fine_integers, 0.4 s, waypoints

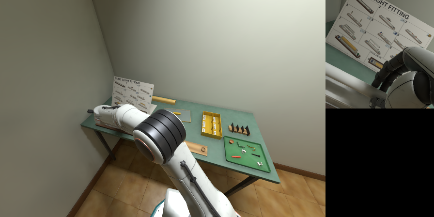R 531 594 124, 16 17 -97, 98 -11 14, 18, tips 22 49 176, 34 88 177, 9 88 177, -14 61 79, -31 59 72. Base. Camera 23 176 751, 73 15 -67, 20 -98 0
53102,59370,12443,-22950,-20902,-3609,1801,2165,4858,17553,3352,8760,17726,917,8818,17718,-1408,6129,7948,-3104,5947,7229,0,0,0

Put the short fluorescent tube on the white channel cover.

53172,59394,12017,-23080,-21072,-3297,430,2571,8772,15835,3031,6688,16944,782,6749,16796,-1428,6170,7915,-3033,5865,7277,-2,-36,-1
